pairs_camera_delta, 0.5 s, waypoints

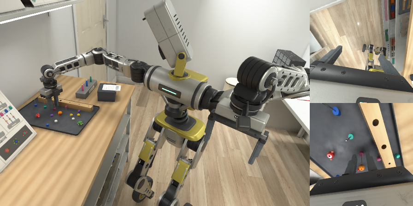R -579 13 1228, -10 85 52, 44 -43 79, 27. L 193 116 559, -10 85 52, -81 -37 46, 110. Base. Camera 742, 10 -85 -52

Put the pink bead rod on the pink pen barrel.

R: position x=-2 y=+18 z=+11 rotation rx=-0.1 ry=+0.0 rz=+0.1 | L: position x=+0 y=+0 z=+0 | base forward=+0 left=+0 turn_left=+0.0
